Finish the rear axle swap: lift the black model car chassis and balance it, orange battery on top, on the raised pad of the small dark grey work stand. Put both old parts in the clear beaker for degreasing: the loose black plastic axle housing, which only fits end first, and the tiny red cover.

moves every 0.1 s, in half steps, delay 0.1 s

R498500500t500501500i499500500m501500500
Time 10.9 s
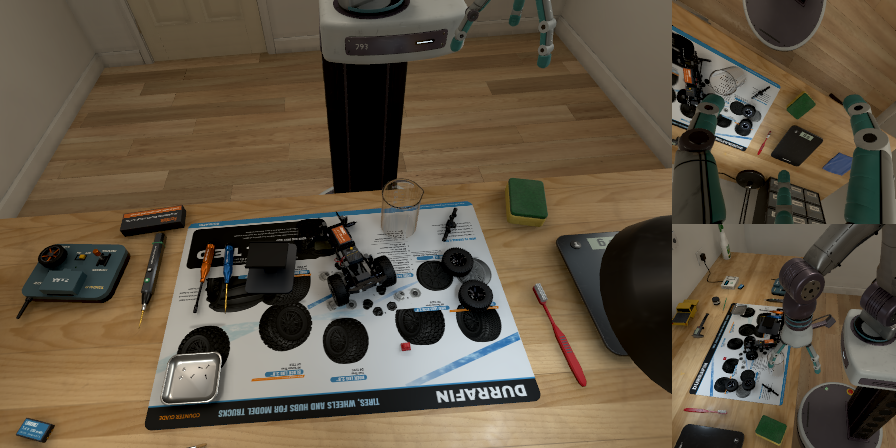C552 R556574391500600500600500505119t500431623i559534623m441534623e526486427

R495502497500506500500t500512500i490494500m510494500
R487508493500514500500
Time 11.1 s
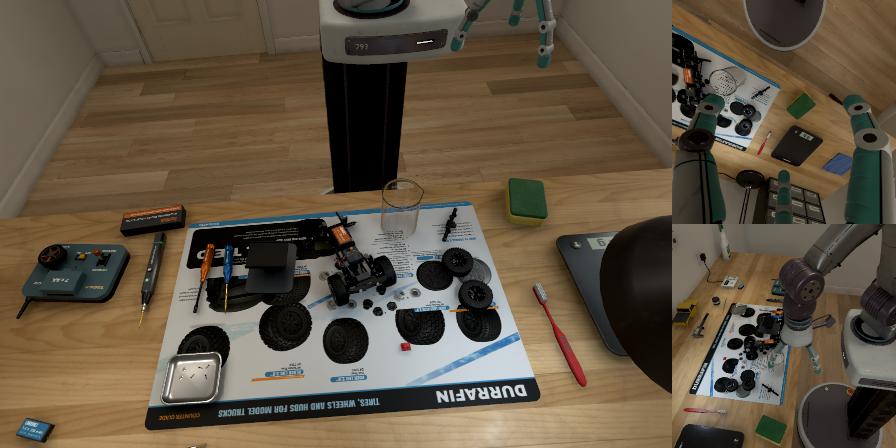C552 R556575391500600500600500504118t500434624i557533624m443533624e526486427

R474518485500530500500t500511499i491495499m509495499
R460528476500548500500t500507499i491495499m509495499
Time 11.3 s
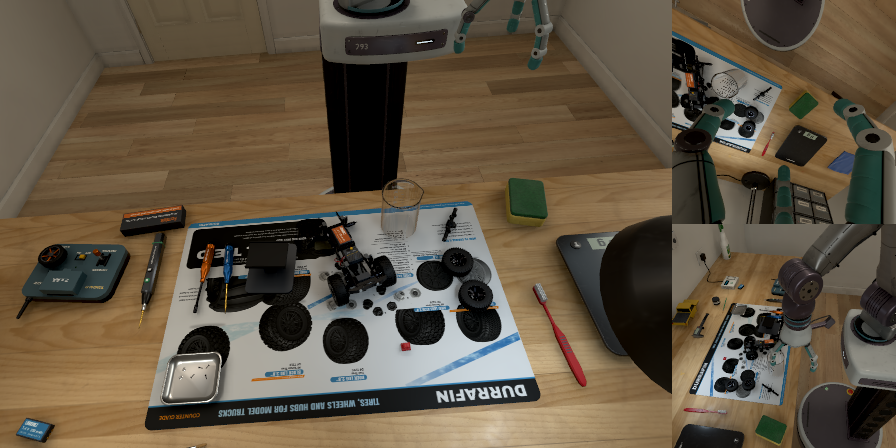C552 R554576389499600500600501494100t500443623i549528623m451528623e525486426

R449536467500564500500t500506500i490494500m510494500
R444540462500572500500t500505500i489494500m511494500
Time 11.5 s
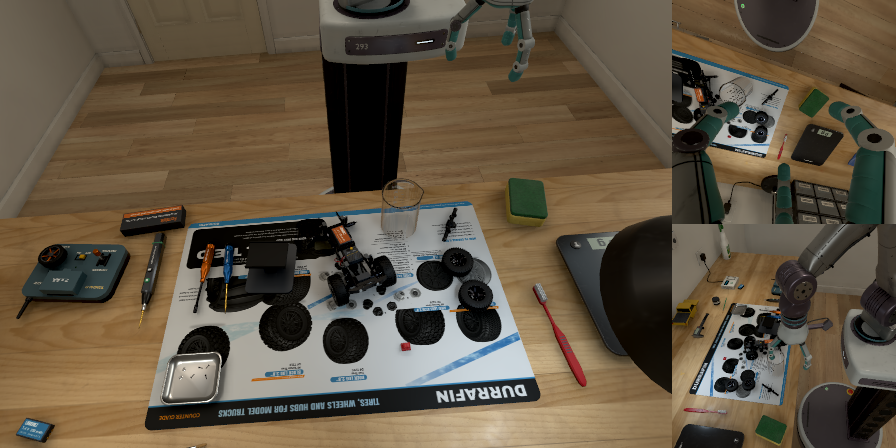C552 R547581385499600501594501466087t500448623i542525623m458525623e525487423

R440544462500576500500t500505500i489494500m511494500
R440544462498576500500t500506500i491495500m509495500
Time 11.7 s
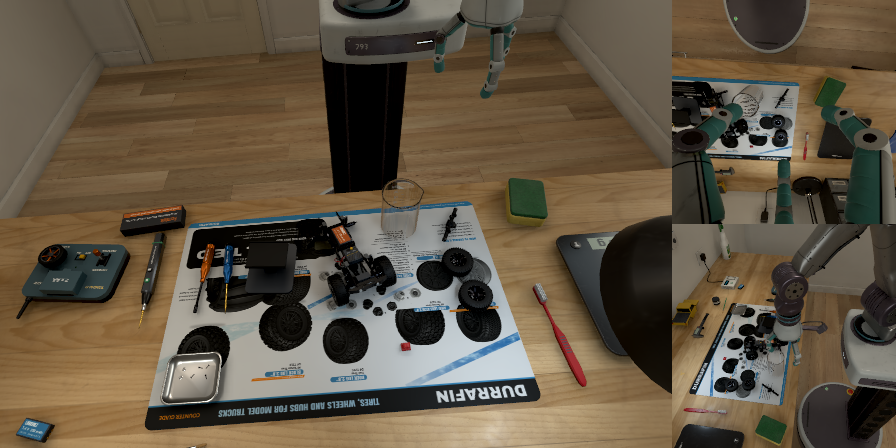C552 R543584382499600501585501448078t500450623i538522623m462522623e524489419

R440544462498576500500t500508500i496497500m504497500
R440544462498576500500t500509500i497498500m503498500
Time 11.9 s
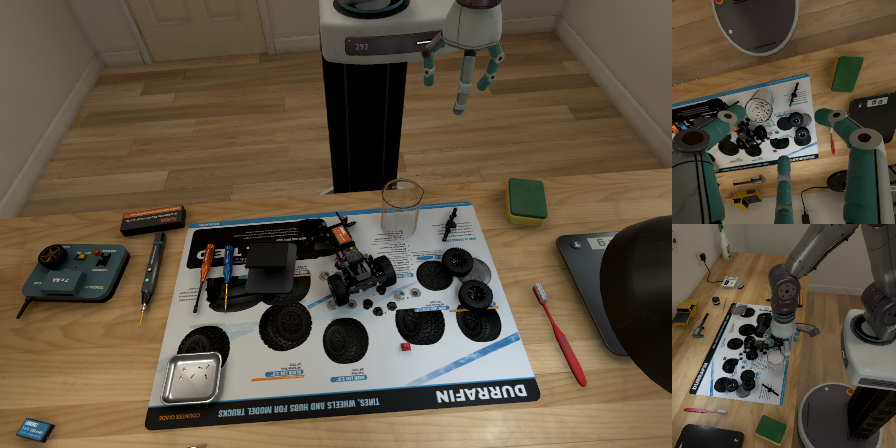C552 R536590377500600501563501422068t500456623i534519623m466519623e523491414

R438544461498578500500t500509500
R438544461500578500500t500501500i493496499m507496499
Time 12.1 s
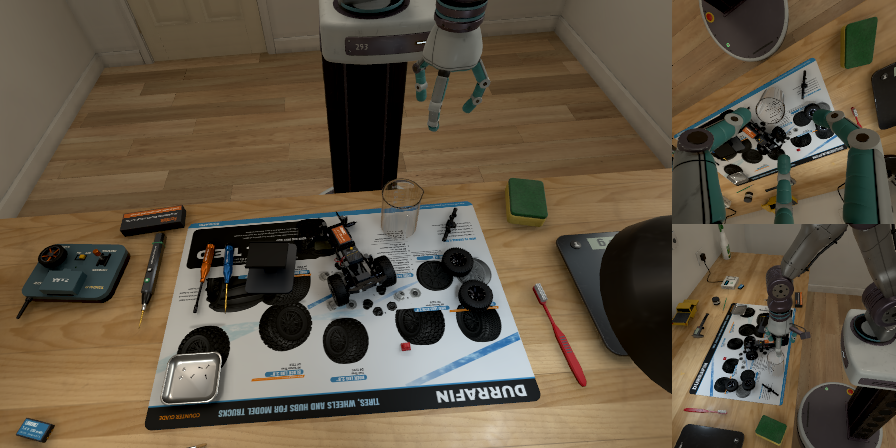C552 R530595373500600501539501408063t500461623i533519623m467519623e521493409

R436546461500576500500t500508499i484491496m516491496
R436546461498576500500t500506499i494496499m506496499
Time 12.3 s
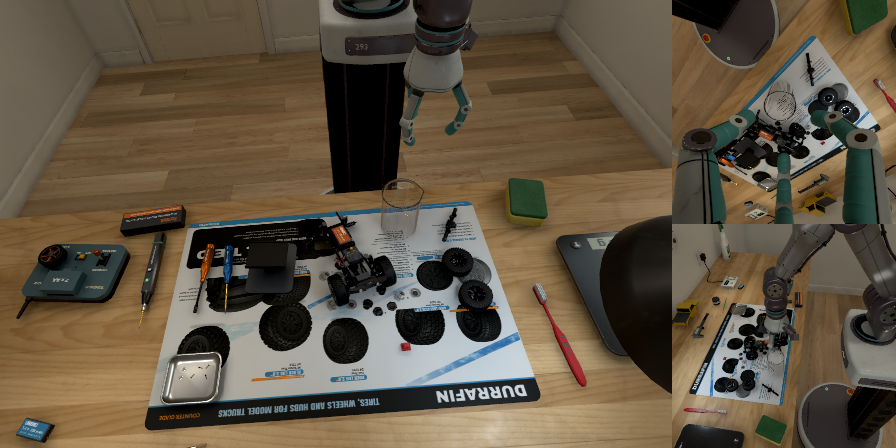C552 R525598370500600501519501402055t500461623i527516622m473516622e518496403

R436546461498576500500t500502500i504503501m496503501
R437548459498576500500
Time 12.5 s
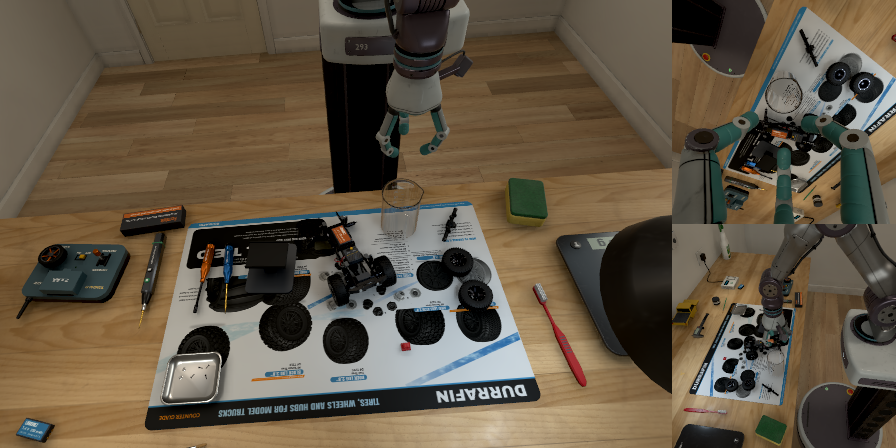C552 R517605365500600501485501401051t500465623i527515622m473515622e515500398

R435548458498576500500
R433548458498576500500
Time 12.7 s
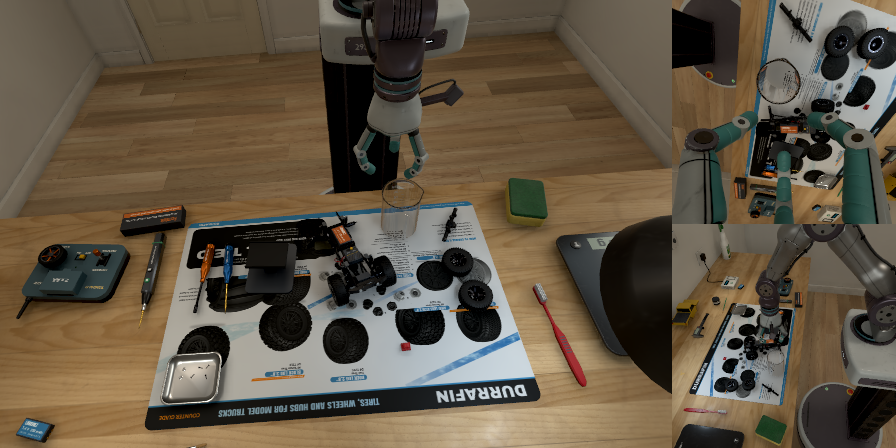C552 R512608361500600501465501406058t500464623i530518623m470518623e511505393

R433548458498576500500
R433550458498578500500
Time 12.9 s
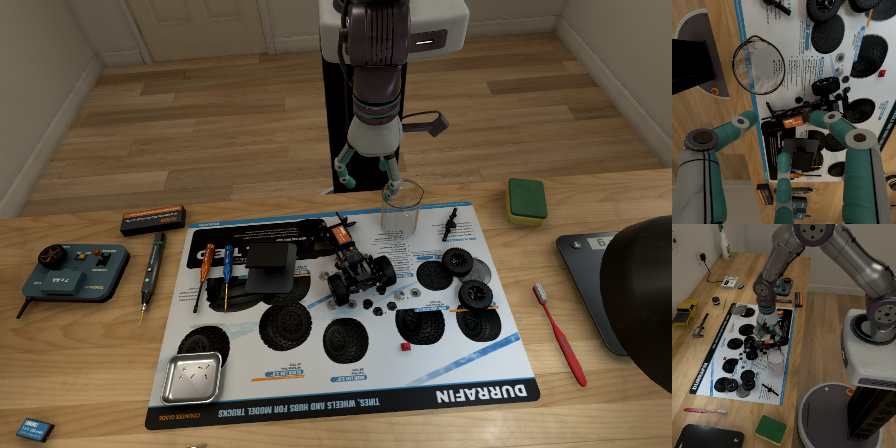C552 R506613357500600501441501419059t500463623i531518623m469518623e507510389

R435554458498574500500
R440556462498566500500
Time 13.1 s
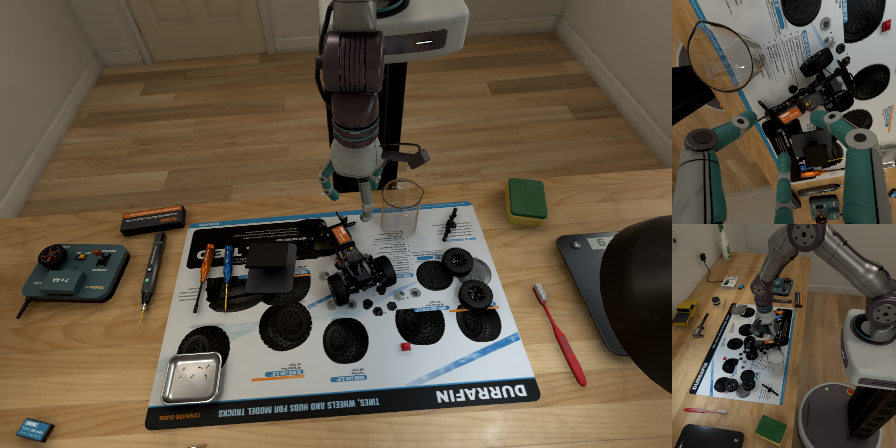C552 R499619352500600501421501438059t500463623i531518623m469518623e502516385

R456550473498546500500
R478540487498524500500
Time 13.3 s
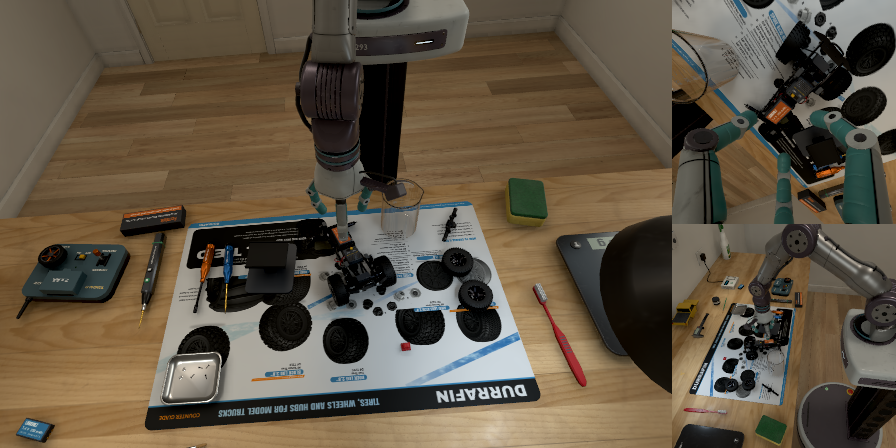C552 R494626348500600501410500456059t500463623i531518623m469518623e499522382

R493526496
hold
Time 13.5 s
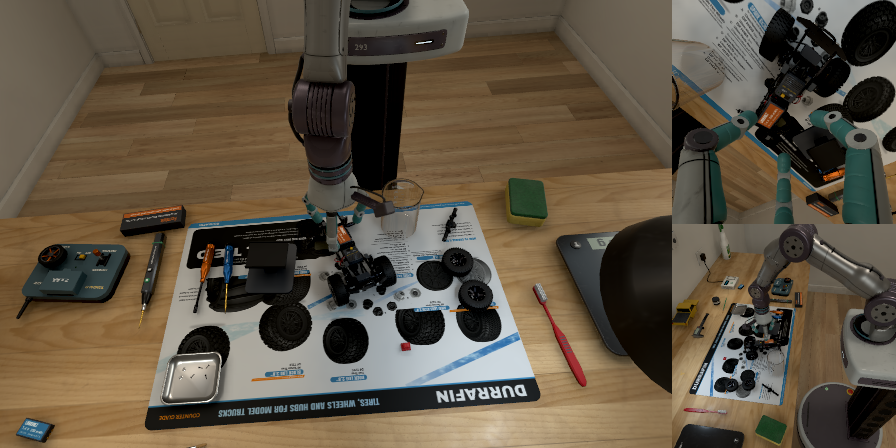C552 R493628348500600501410500457059t500463623i531518623m469518623e498524381

hold
hold
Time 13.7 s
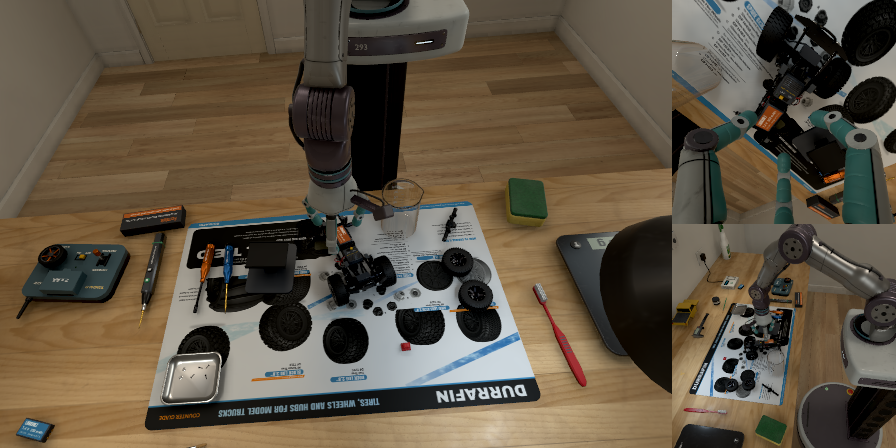C552 R493628348500600500410500457059t500463623i531518623m469518623e498525380

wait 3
R499498504
hold
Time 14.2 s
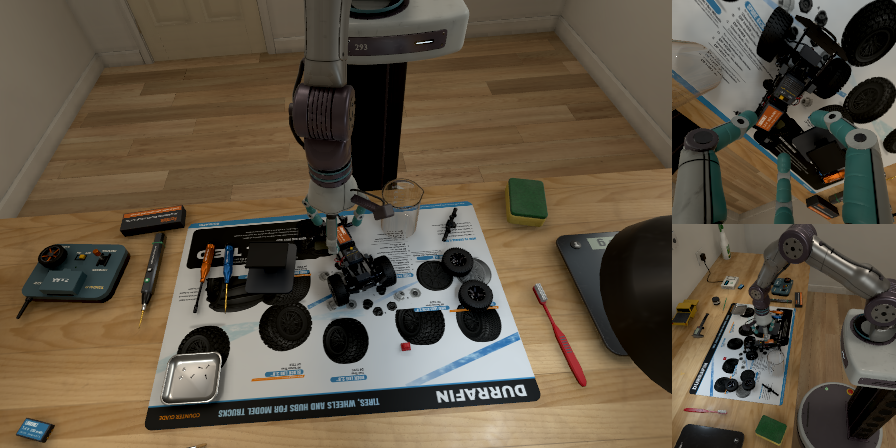C552 R493628348500600500410500457059t500463623i531518623m469518623e498524381

hold
R498502502
R500512502500502500500
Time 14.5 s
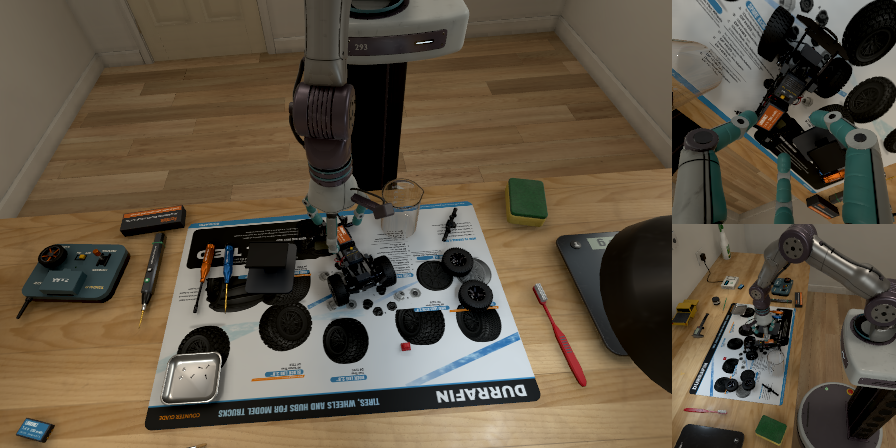C552 R493628348500600500410500457059t500463623i531518623m469518623e498524381

R502526502500504500500
R504546503500506500500
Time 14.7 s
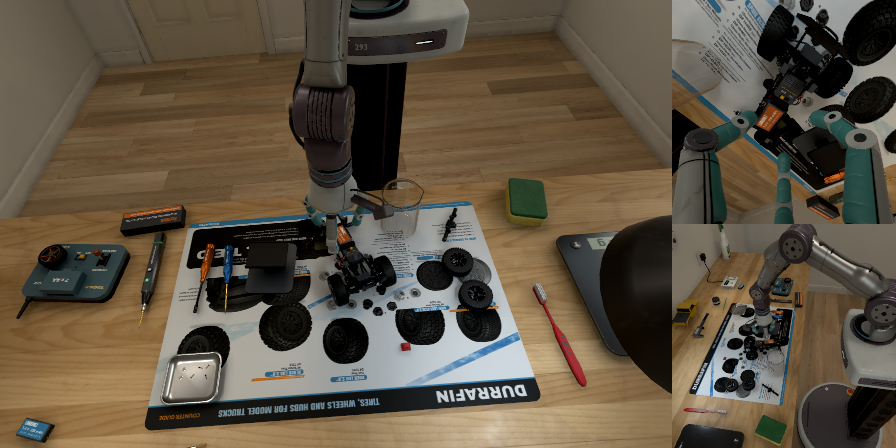C552 R494631349500600500409500458059t500463623i531518623m469518623e498526380

R504560503500506500500
R501554504
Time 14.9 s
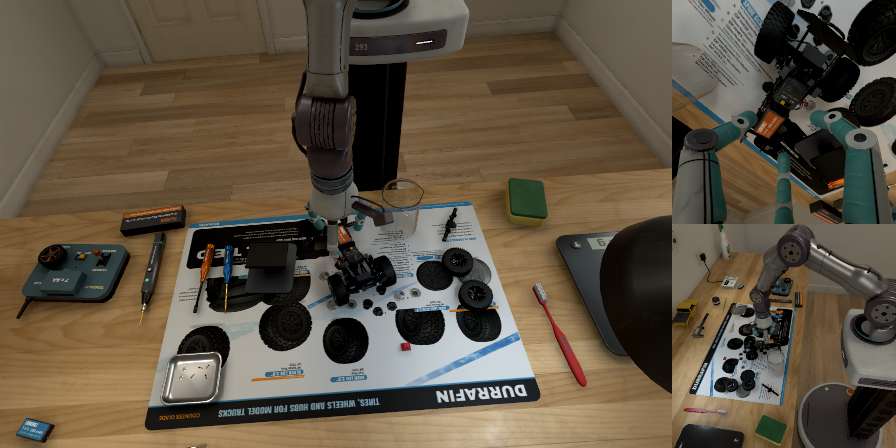C552 R494637349500600501408500460059t500463623i531518623m469518623e498531378

R500538502
R500520502
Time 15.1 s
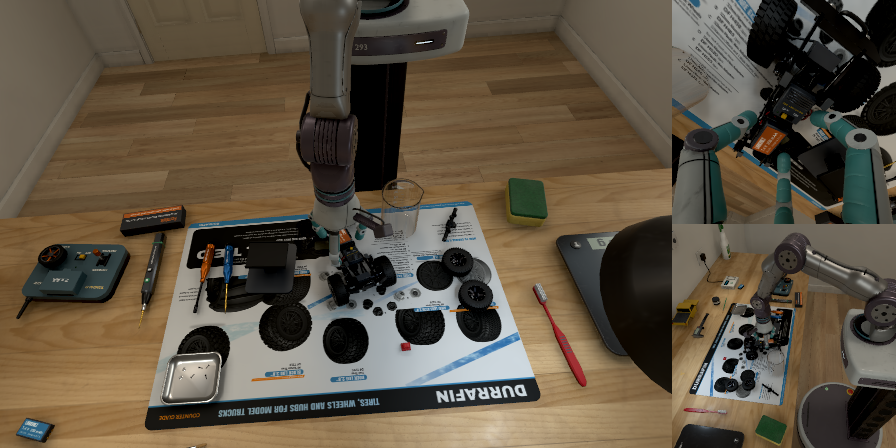C552 R494640349500600501408500461059t500463623i532518623m469518623e498535377

R500506502
hold
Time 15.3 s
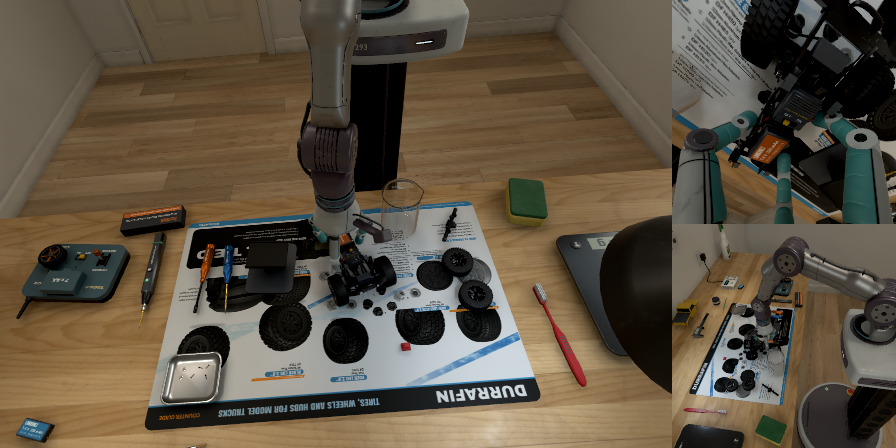C552 R494642349500600500408500461060t500463623i532518623m469518623e498536376

hold
hold
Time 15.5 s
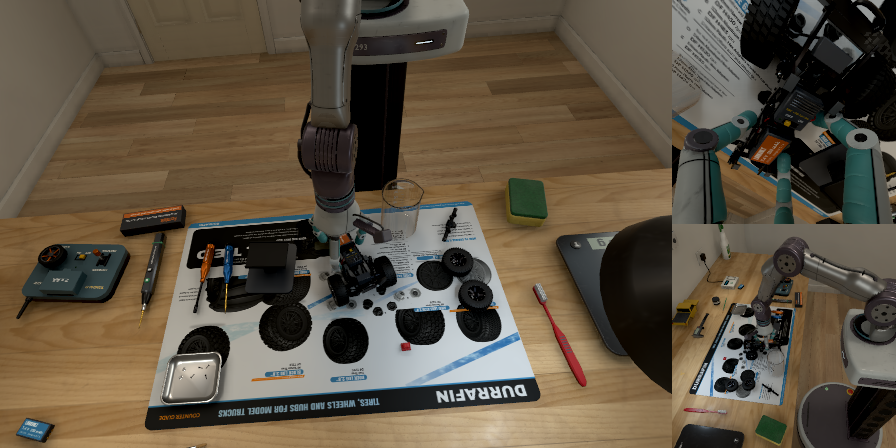C552 R494642349500600500408500461060t500463623i532518623m469518623e498536376

Rt500510500i491495500m509495500
Rt500512500i490494500m510494500
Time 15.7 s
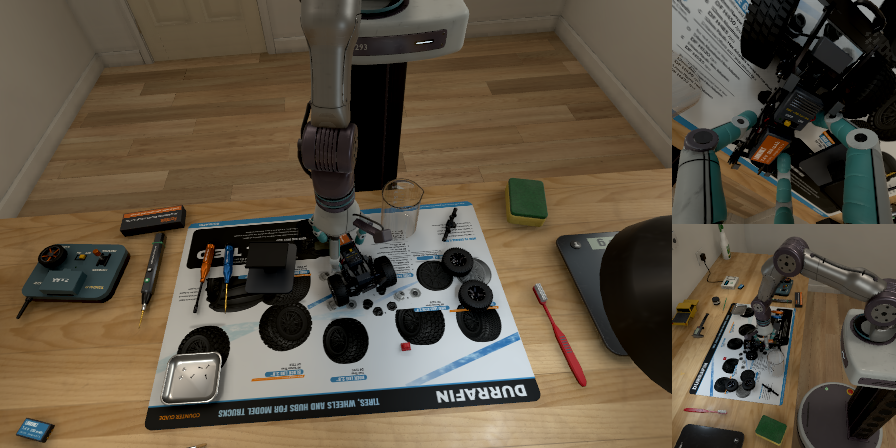C552 R494642349500600500408500461057t500465623i531518623m470517623e498536376

Rt500512500i495497500m510494500
Rt500499500i503501500m511494500
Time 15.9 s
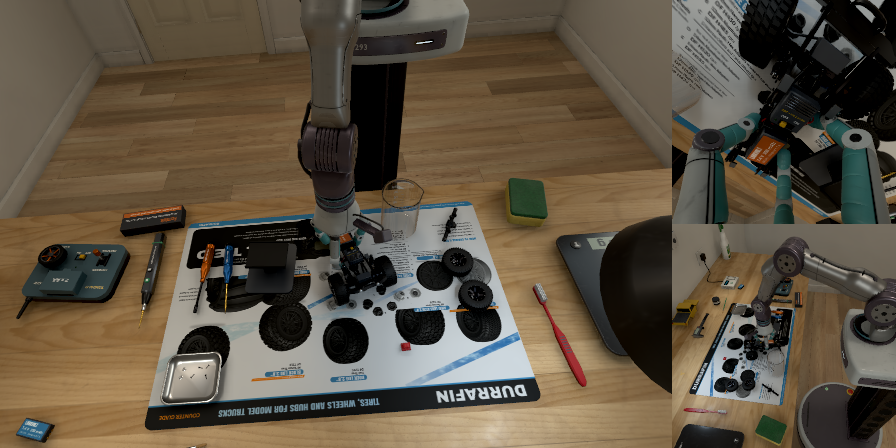C552 R494642349500600500408500461046t500470624i528516624m477513623e498536376

Rt500505498i493496498m504498498
Rt500514495i480489493m513493493
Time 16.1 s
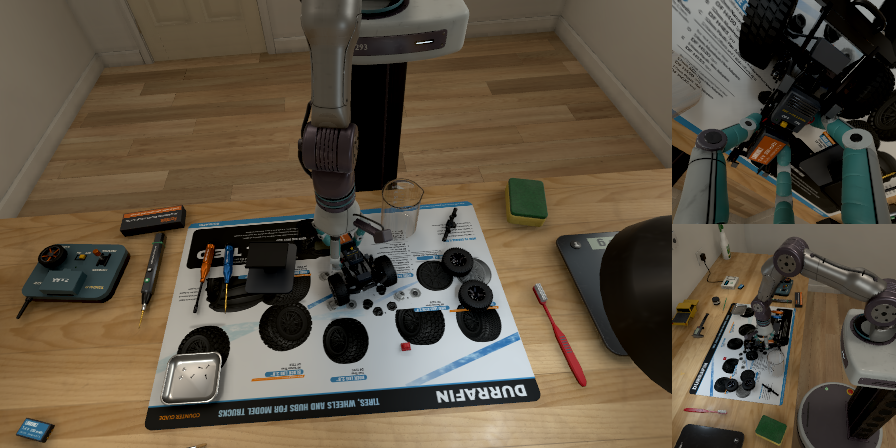C552 R494642349500600500408500461045t500469624i529517624m481511623e498536376

Rt500523491i470483486m520488487
Rt500525490i470483485m521488486
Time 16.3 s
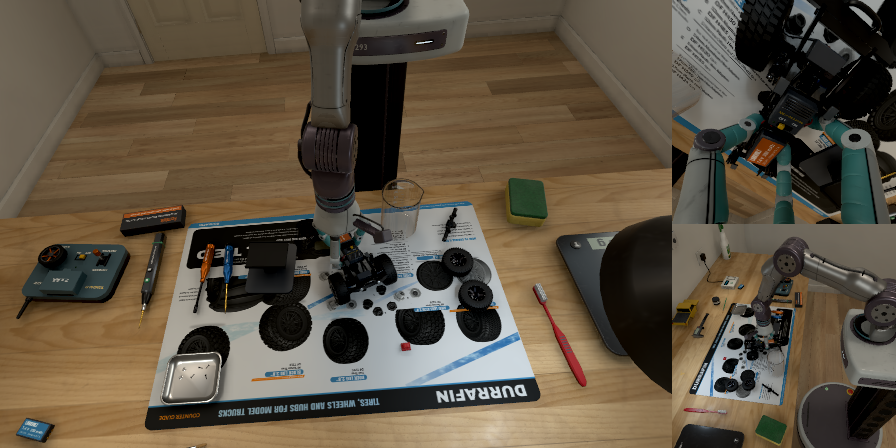C552 R494642349500600500408500461035t500471623i524514623m486508619e498536376

Rt500524490i474485486m515491491
Ri476486487
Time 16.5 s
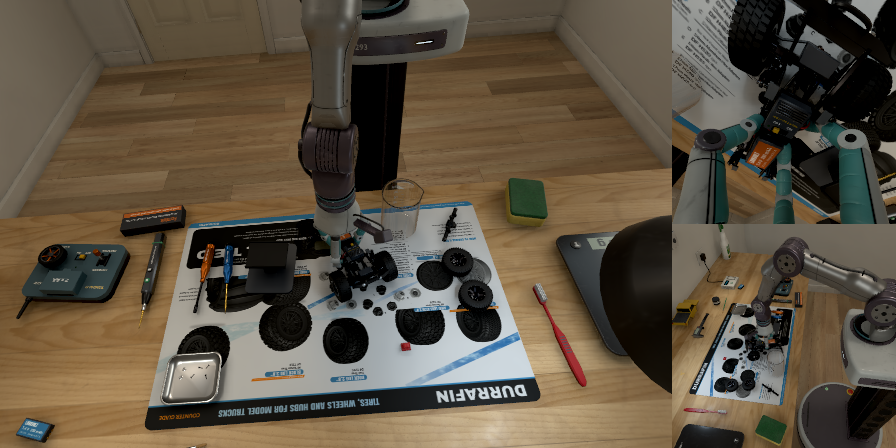C552 R494642349500600501408500460033t500471623i523513622m487507619e498536376

hold
Rm514491492
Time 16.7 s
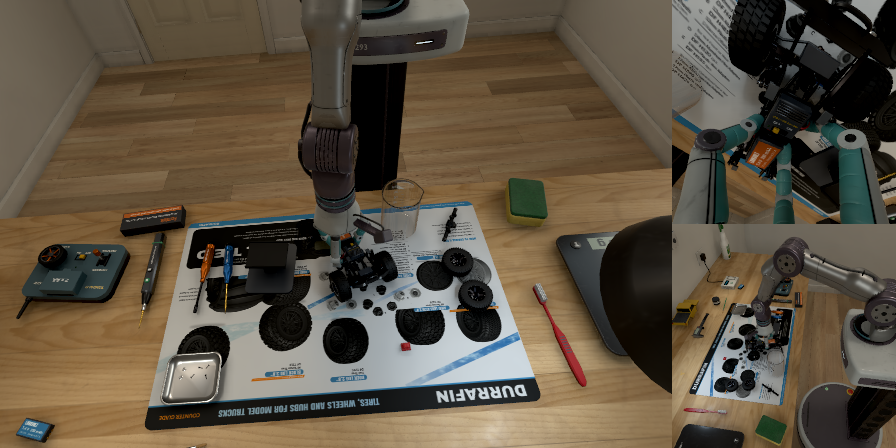C552 R494642349500600501408500460033t500471623i523513622m487507619e498536376

hold
hold
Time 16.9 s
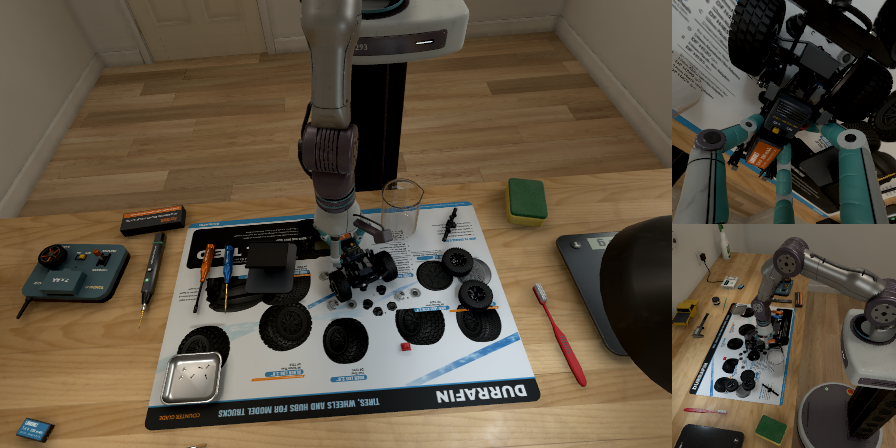C552 R494642349500600501408500460033t500471623i523513622m487507619e498536376

Ri477485487m513491492
R500492502i477485487m513491492
R500482502i477485487m513490492
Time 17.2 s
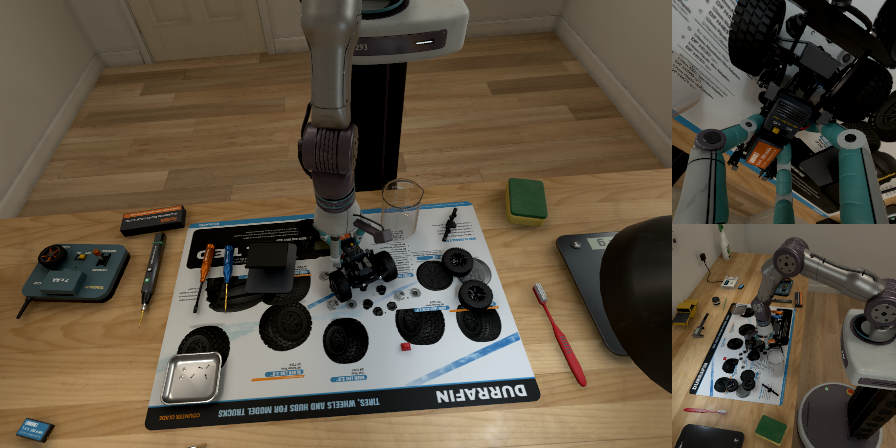C552 R494642349500600501408500460033t500471623i523513622m487507619e498535376

R490462500500504500500i477485487m513490492
R476440499500510500500i478485488m513490492
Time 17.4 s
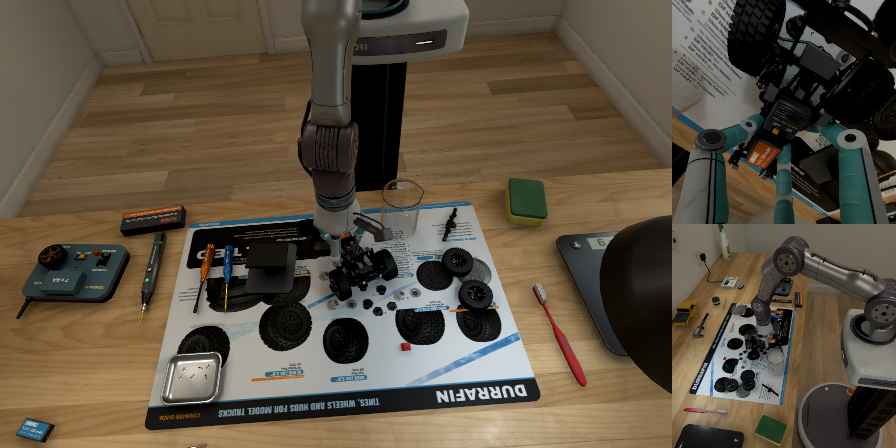C552 R494639349500600501408500461033t500471623i523513622m487507619e498533377

R453432499504518499500i478484488m513490492
R429442498509528498500i478484488m513489492
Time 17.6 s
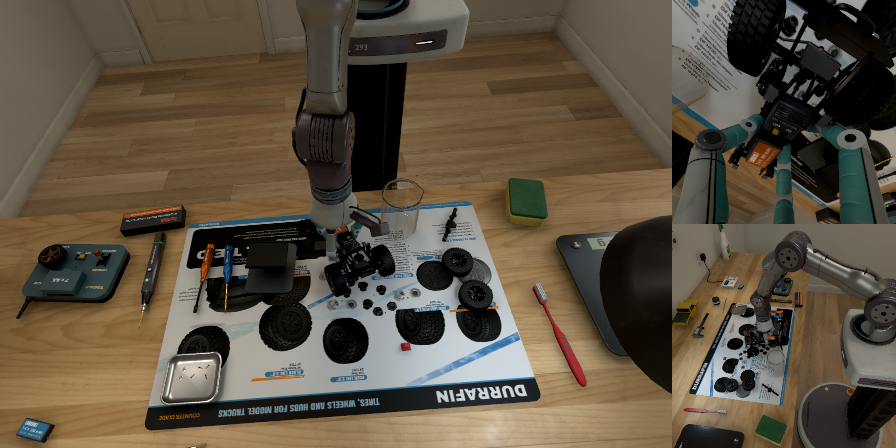C552 R491633349500600501406500465033t500471623i522513622m487507619e495528380

R409456496511534498500i478484488m513489492
R403466495511536498500i478484488m513489491
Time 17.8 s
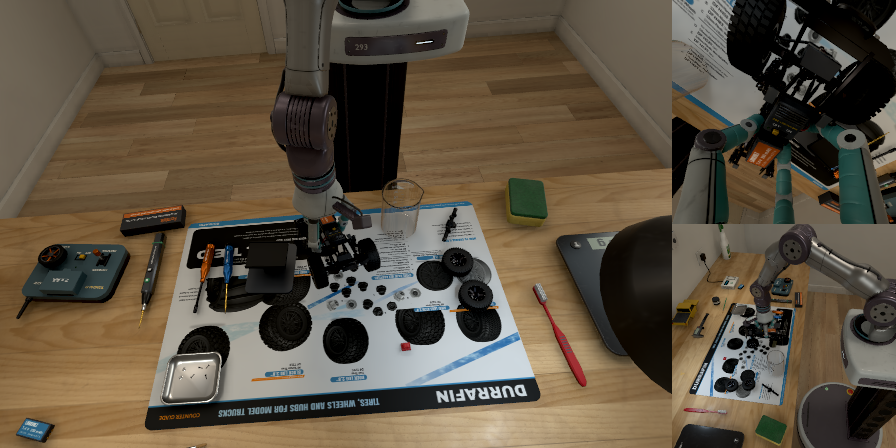C552 R481627348502600505402503478033t500471623i522513622m487507620e490528381

R407472498509534498500i479484488m513489491
R413476497509530498500i479484488m512488491
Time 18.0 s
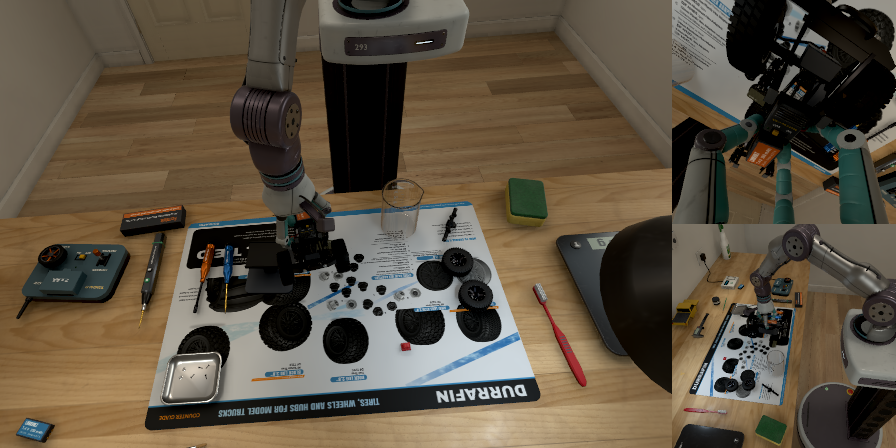C552 R473625347503600508401504488033t500471623i522513622m487507620e484530382

R433486499507524497500i479484488m512488491
R457500500504516499500i479483488m512488491
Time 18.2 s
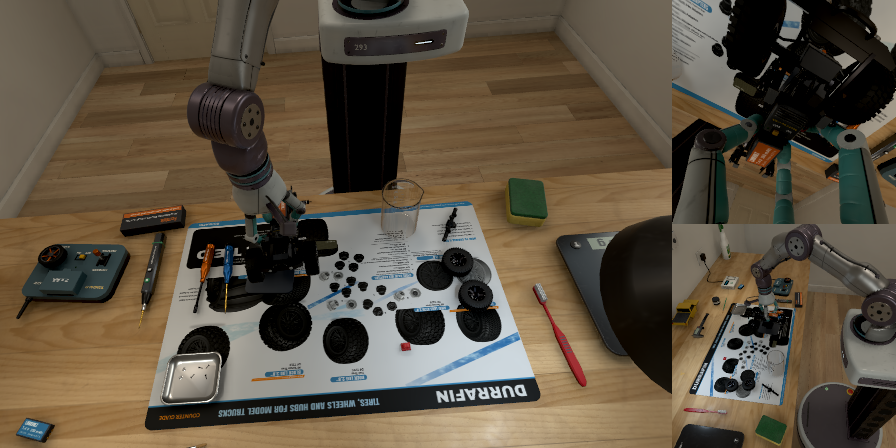C552 R464622347505599511400505498033t500471623i522513622m487507620e480533383

R480506500i479483488m512488491
R494502501500502500500i479483488m512488491
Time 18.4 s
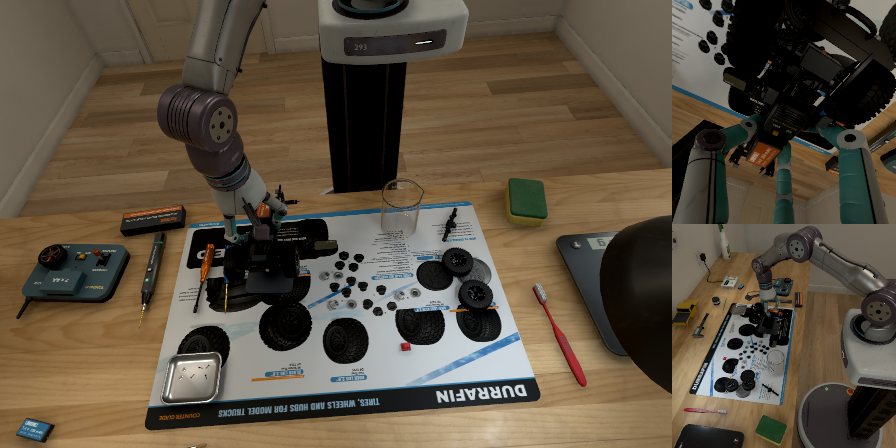C552 R461623347506599512400506503033t500471623i522513622m487507620e478536383

Ri479483488m512487491
Ri480483488m512487491
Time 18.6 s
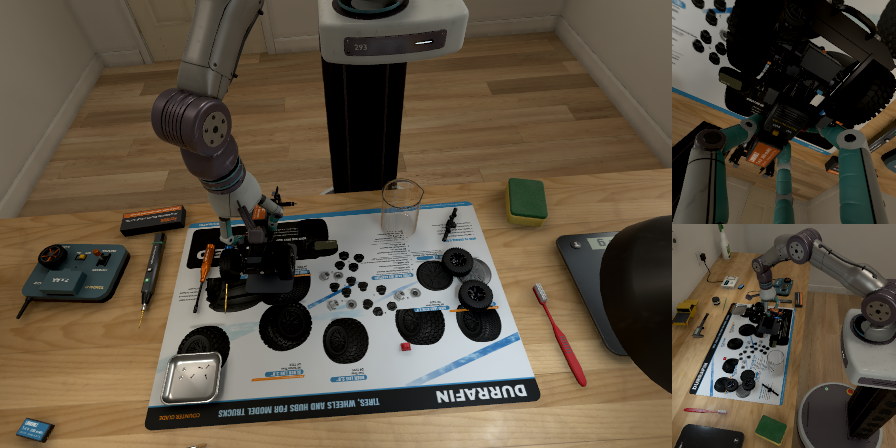C552 R460623347506599512400506504033t500471623i522513622m487507620e478536383

Ri480483488m512487491
Ri480483488m511487491
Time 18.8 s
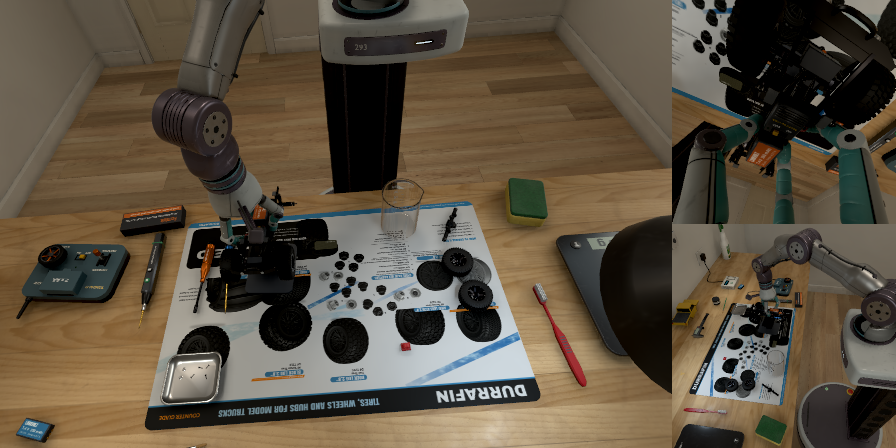C552 R460623347506599512400506504033t500471623i522513622m487507620e478536383

R500498502i480483488m511487491
Ri480483488m511487490
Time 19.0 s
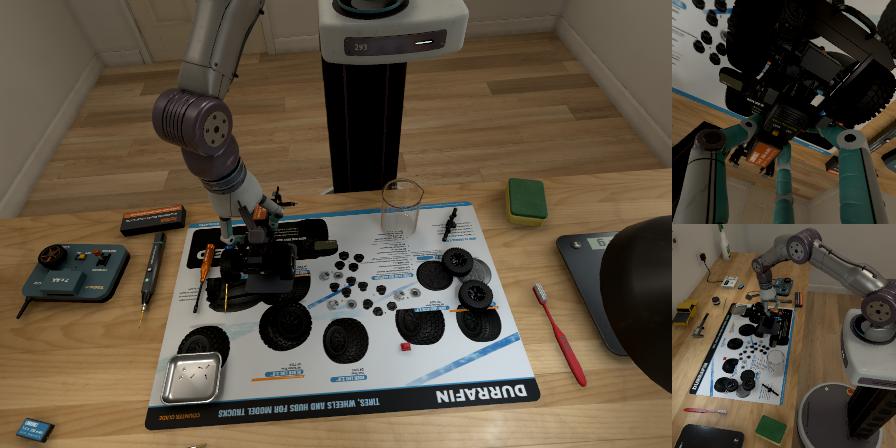C552 R460623347506599512400506504033t500471623i522513622m487507620e478536383

Ri480483489m511487491
Ri480483488m511487491
